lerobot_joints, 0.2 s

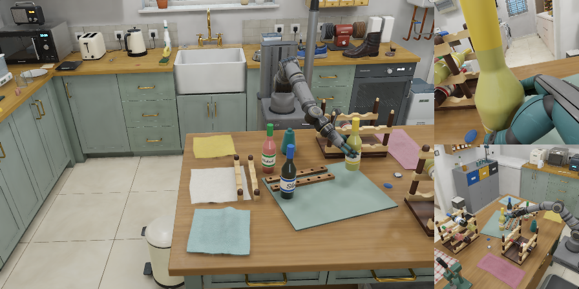R joints 8 46 20 75 72 21 -26, 687 185 146, 15 84 -52, 97 -22 -6, 49, tips 12 9 105, 20 69 105, 6 72 105. Torso joints 579. Base. Camera 1898 -340 908, -86 -2 -51, 0 100 -4
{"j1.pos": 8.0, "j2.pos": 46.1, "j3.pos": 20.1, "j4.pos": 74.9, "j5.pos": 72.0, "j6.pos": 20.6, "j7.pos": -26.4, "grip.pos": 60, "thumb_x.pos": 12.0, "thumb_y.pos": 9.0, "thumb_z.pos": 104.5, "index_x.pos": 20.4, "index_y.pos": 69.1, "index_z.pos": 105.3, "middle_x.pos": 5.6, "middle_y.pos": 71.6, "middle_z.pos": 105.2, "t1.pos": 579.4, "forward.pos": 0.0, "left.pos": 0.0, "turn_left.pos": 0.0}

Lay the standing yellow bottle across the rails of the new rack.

{"j1.pos": -4.5, "j2.pos": 38.0, "j3.pos": 3.5, "j4.pos": 72.5, "j5.pos": 54.9, "j6.pos": 29.0, "j7.pos": 5.4, "grip.pos": 42, "thumb_x.pos": 16.1, "thumb_y.pos": 45.7, "thumb_z.pos": 94.4, "index_x.pos": 18.7, "index_y.pos": 52.2, "index_z.pos": 102.5, "middle_x.pos": 5.3, "middle_y.pos": 51.6, "middle_z.pos": 100.3, "t1.pos": 579.5, "forward.pos": 0.0, "left.pos": -0.2, "turn_left.pos": 0.0}
